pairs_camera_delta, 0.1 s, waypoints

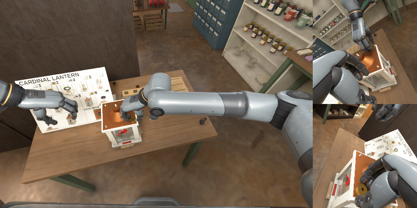R -99 61 616, -2 60 80, -99 -13 7, 28, tips 17 24 124, 25 68 125, 6 69 125, -13 41 59. L -324 49 504, -1 61 79, -87 38 -30, 45, tips 17 -16 123, 26 -77 125, 6 -77 125, -13 -40 66. Base. Head 1 53. Camera 1599, 0 -60 -80

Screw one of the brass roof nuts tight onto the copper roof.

R: position x=-1 y=-2 z=-1 rotation rx=-0.6 ry=-20.1 rz=-25.4 grip=+2 thumb thumb_x=+0 thumb_y=-2 thumb_z=+0 index index_x=+1 index_y=+2 index_z=+0 middle middle_x=+0 middle_y=+1 middle_z=+0 ring ring_x=+0 ring_y=-1 ring_z=+8 | L: position x=+0 y=-1 z=+1 rotation rx=-0.1 ry=+0.5 rz=+0.4 grip=+1 thumb thumb_x=+0 thumb_y=+0 thumb_z=+0 index index_x=+1 index_y=+0 index_z=+0 middle middle_x=+0 middle_y=+0 middle_z=+0 ring ring_x=+0 ring_y=+0 ring_z=+0 | base forward=+0 left=+0 turn_left=+0.0
